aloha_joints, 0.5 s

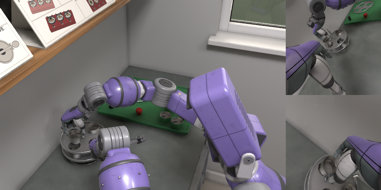R joints 138 44 -85 77 70 -82 47, 670 -270 152, -2 0 -100, 97 -26 -1, 33, tips 15 13 125, 15 75 125, 6 45 62, -11 43 56. L joints 139 23 -69 91 97 -79 12, 516 -43 226, 0 0 -100, -50 86 0, 66, tips 15 8 124, 15 -102 125, 6 -44 74, -10 -40 66. Torso joints 299. Base. Camera 400 629 952, 0 -82 -57, -100 0 0
[2.420, 0.409, -1.203, 1.581, 1.684, -1.387, 0.211, 0.69, 0.015, 0.008, 0.124, 0.015, -0.102, 0.125, 0.006, -0.044, 0.074, -0.010, -0.040, 0.066, 2.415, 0.773, -1.492, 1.350, 1.215, -1.426, 0.828, 0.34, 0.015, 0.013, 0.125, 0.015, 0.075, 0.125, 0.006, 0.045, 0.062, -0.011, 0.043, 0.056, 0.299, 0.000, 0.000, 0.000]

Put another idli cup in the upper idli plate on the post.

[2.426, 0.408, -1.201, 1.577, 1.688, -1.391, 0.210, 0.69, 0.015, 0.008, 0.124, 0.016, -0.102, 0.125, 0.006, -0.044, 0.074, -0.010, -0.040, 0.066, 2.415, 0.753, -1.502, 1.293, 1.214, -1.393, 0.796, 0.18, 0.017, 0.025, 0.123, 0.016, 0.064, 0.123, 0.006, 0.045, 0.063, -0.011, 0.043, 0.056, 0.297, 0.000, 0.000, 0.000]
